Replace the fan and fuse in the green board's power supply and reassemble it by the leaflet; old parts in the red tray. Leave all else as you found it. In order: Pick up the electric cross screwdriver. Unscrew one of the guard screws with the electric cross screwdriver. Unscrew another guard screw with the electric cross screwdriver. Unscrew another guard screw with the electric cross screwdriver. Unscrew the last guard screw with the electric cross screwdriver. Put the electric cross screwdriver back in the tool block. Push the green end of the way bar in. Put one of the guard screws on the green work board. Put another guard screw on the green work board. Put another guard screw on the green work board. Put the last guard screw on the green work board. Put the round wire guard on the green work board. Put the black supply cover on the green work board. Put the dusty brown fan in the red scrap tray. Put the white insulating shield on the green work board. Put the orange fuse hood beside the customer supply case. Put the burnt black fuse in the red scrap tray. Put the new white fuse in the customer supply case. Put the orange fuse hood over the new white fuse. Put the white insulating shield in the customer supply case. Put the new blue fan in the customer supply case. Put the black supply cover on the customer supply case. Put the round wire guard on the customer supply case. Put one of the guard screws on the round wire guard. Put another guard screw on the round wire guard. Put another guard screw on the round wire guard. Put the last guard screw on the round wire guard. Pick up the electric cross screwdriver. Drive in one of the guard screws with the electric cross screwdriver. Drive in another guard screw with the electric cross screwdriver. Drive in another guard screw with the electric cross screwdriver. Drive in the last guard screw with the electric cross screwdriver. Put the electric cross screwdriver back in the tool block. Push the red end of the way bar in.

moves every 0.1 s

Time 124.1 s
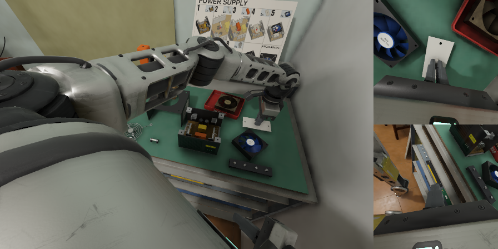C551 R535622264457563565545453576000e528596163 L574620346500600500525500597005e508543327 E544551

L500502500
L500505500500499500500
L500507500
L500508500
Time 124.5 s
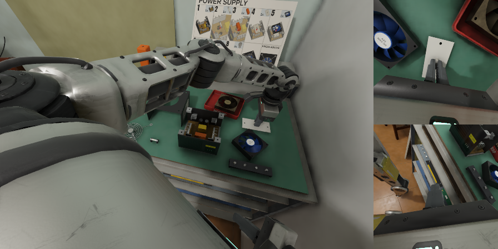C551 R535622264457563565545453576000e528596163 L574622346500600500525500597005e509544327 E544551

hold
L500502500
hold
hold
L500500500500500500518
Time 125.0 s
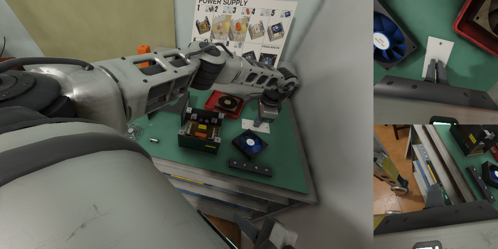C551 R535622264457563565545453576000e528597163 L574623346500600500525500597005e509545326 E544551

hold
hold
hold
L500499500
L500496500
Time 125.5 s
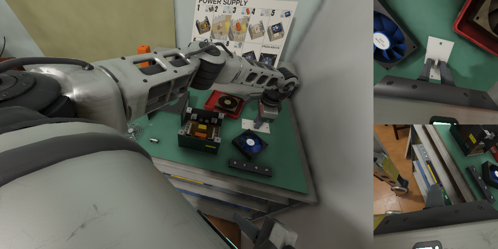C551 R535622264457563565545453576000e528596163 L574622346500600500525500597023e509545326 E544551

L497487499
L490473498
L480466496
L467467492
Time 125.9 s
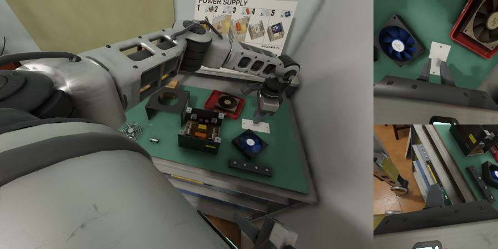C551 R535622264457563565546453576000e528597163 L568611345500600500525499597023e501537333 E544551

L458473488
L453480487
L450486487
L449490486
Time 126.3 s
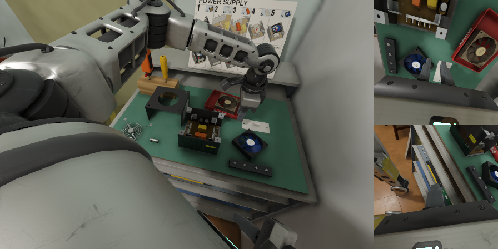C551 R535622264457563565545453576000e528597163 L550603340501600501525499597023e480529342 E544551

L449492486
L449494486e452492504
L450496487e455492500
Re500501501 L452497487
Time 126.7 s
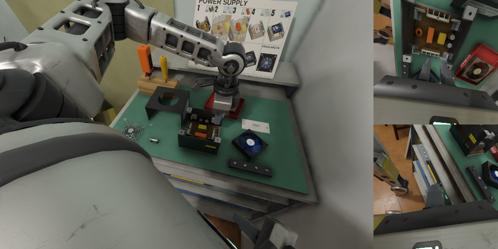C551 R535621264457563565545453576000e528596163 L525599333501600501525499597023e459524344 E544551

L459500489
L471504492
L482507495
hold
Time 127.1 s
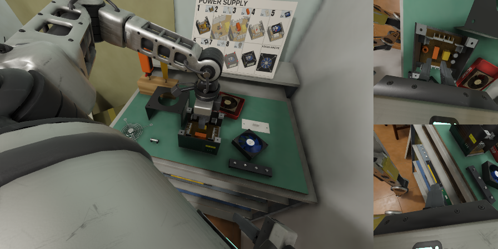C551 R535622264457563565545453576000e528597163 L514601330500600500524500597023e446525343 E544551

hold
hold
hold
hold
L500503500500501500500
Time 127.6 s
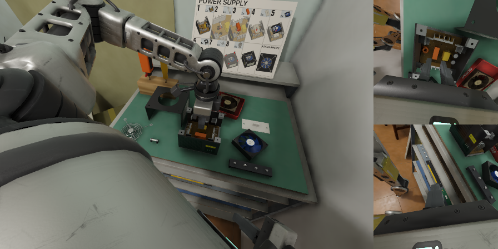C551 R535622264457563565545453576000e528596163 L514601330500600500525500597023e446525343 E544551

L500507500
L500518500
L500528500
L500530500
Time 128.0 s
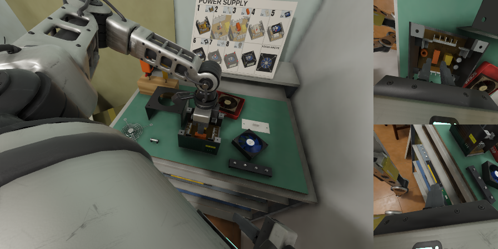C551 R535622264457563565545453576000e528596163 L514611330500600500525500597023e448528343 E544551

L499527500
L500521500
L500515500
L500508500
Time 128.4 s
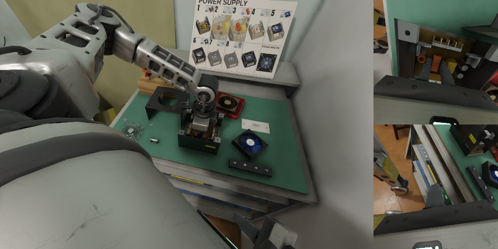C551 R535622264457563565545453576000e528596163 L514619330500600500525500597023e450533344 E544551

hold
L500500500
hold
L500500500500500500477
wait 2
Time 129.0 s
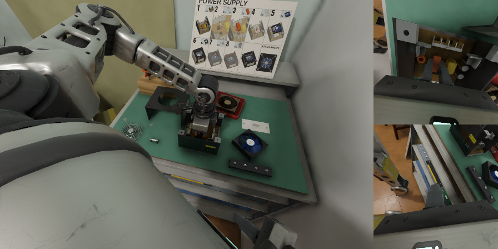C551 R535622264457563565545453576000e528597163 L514619330500600500525500597015e450533344 E544551

hold
L500498500
L500487500
L500476500
L500470500
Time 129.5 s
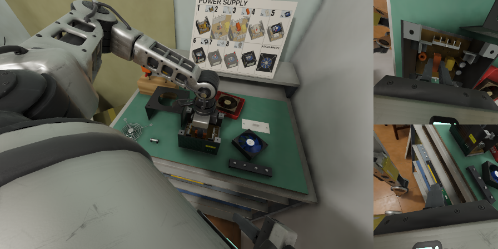C551 R535622264457563565545453576000e528596163 L514615330500600500525500597015e449531343 E544551

L500468500
L500468500
L499469500
L493471502
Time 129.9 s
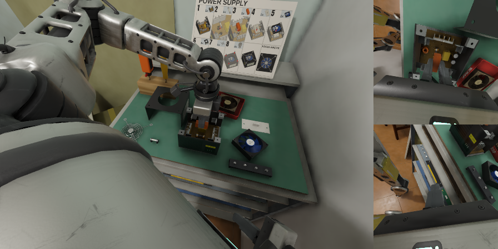C551 R535622264457563565545453576000e528597163 L514601330500600500525500597015e445526343 E544551

L484476504
L470486506
L459496509
L458503509
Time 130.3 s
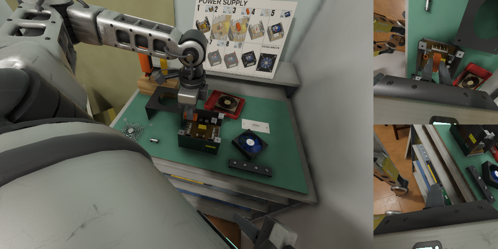C551 R535622264457563565545453576000e528597163 L502593333500600500525500597015e430526337 E544551

L462509508
L471522506
L480535504
L488542503
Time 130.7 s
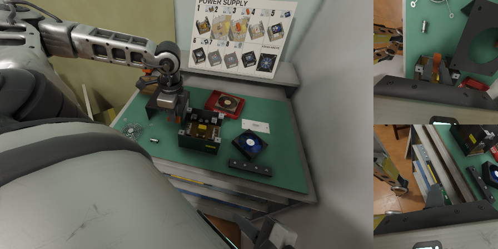C551 R535622264457563565545453576000e528597163 L488602336500600500525500597015e419530331 E544551

L494542502
L497535501e509503507
L499524500e508501505
L500511500e504500503
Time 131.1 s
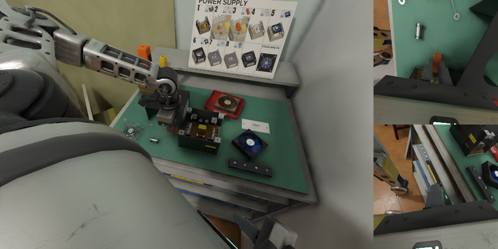C551 R535622264457563565545453576000e528596163 L487617336500600500525500597015e422532333 E544551

L499504500
hold
hold
hold
L500501499
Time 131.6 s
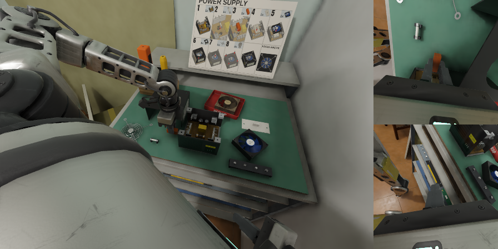C551 R535622264457563565545453576000e528596163 L486618336500600500525500597015e422531333 E544551

L500503499
L500506500
L500508500
L501506500
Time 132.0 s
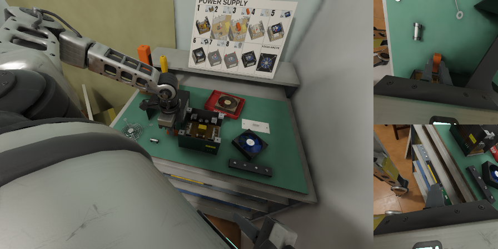C551 R535622264457563565545453576000e528596163 L486621336500600500525500597015e423532333 E544551

hold
hold
L500500500500500500510
L500500500500500500507
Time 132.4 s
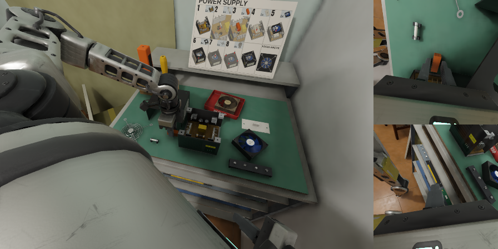C551 R535622264457563565545453576000e528596163 L487621336500600500525500597026e423532334 E544551

L500498500
L500491500
L500482500
L504468499500500499500
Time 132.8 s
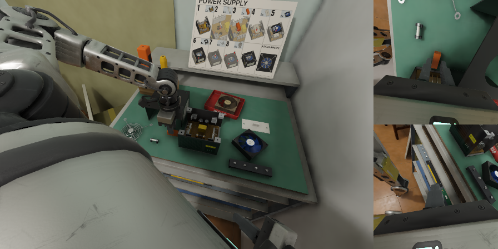C551 R535622264457563565545453576000e528596163 L487615336500600500525500597022e421531332 E544551

L510457498499500497500
L523462495498500492500
L536473492497500488500
L546484490495500485500
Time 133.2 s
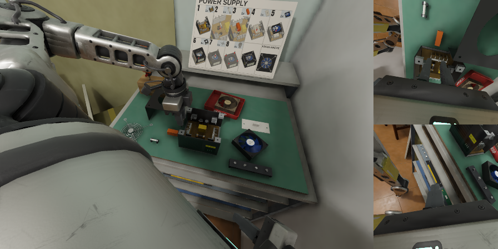C551 R535622264457563565545453576000e528597163 L499601334514599497525500597022e420529332 E544551

L550492489495500483500
L542499491496500485500
L529503494497500489500e511499507
L514503497e506499504
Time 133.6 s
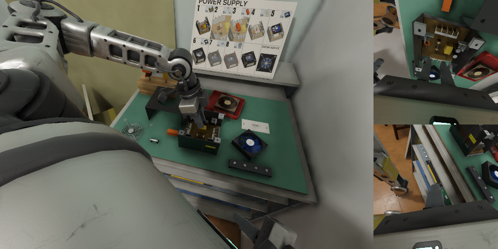C551 R535622264457563565545453576000e528597163 L515601330532594491525500597022e427530336 E544551

L504501499e502500501
Le499500500
hold
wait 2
L500504500500500499493
